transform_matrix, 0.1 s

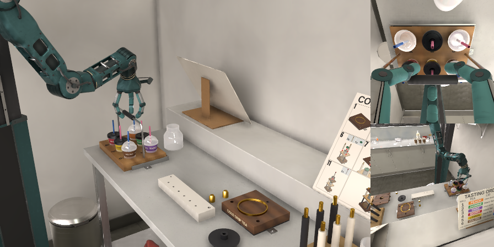R 60 482 174, -1 -3 -100, 61 -79 2, 51, tips 0 -33 152, 29 17 152, -29 17 152. Base. Camera 1189 -642 736, -57 74 -36, 80 60 -3
matrix: 0.794 0.607 -0.011 0.060 0.607 -0.794 -0.032 0.482 -0.028 0.019 -0.999 0.174; gripper: 0.051; thumb: 0.000 -0.033 0.152; index: 0.029 0.017 0.152; middle: -0.029 0.017 0.152
base: 0.000 0.000 0.000

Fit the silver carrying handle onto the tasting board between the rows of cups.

matrix: 0.794 0.607 -0.011 0.060 0.607 -0.794 -0.032 0.482 -0.028 0.019 -0.999 0.176
base: 0.000 0.000 0.001
